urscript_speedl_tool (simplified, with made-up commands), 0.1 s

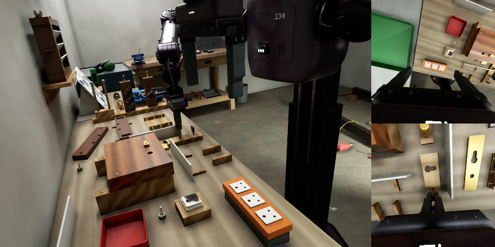R -68 370 910, 0 100 0, -31 0 95, 7. L 32 91 392, 0 100 0, -49 0 87, 110. Base. Camera 445, -4 37 93, 99 11 0

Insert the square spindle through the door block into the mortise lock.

right: speedl(in_tool([0.031, -0.055, -0.105, 0.00, 0.00, 0.00]), a=5)
right: rq_move(255)
left: speedl(in_tool([0.000, 0.000, 0.000, 0.00, 0.00, 0.00]), a=5)
left: rq_move(0)
set_base([0.000, 0.000, 0.00])
